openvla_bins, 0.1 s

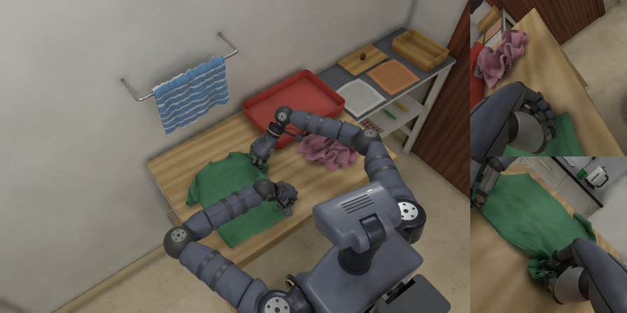R 111 31 1524, 0 63 77, -77 49 -41, 0, tips 14 51 119, 23 60 126, 3 57 125, -13 51 121, -28 52 109. L 186 183 1405, 2 61 79, -79 50 -36, 5, tips 16 -44 119, 20 -60 123, 4 -67 124, -13 -68 122, -28 -70 109. Base. Camera 2099, -8 -58 -81

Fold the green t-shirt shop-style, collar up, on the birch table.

128 128 128 128 128 128 0 128 128 128 128 128 128 128 128 128 128 128 128 128 128 128 128 129 129 128 128 128 61 128 133 129 129 127 129 128 129 129 128 126 128 128 126 128 128 128 128
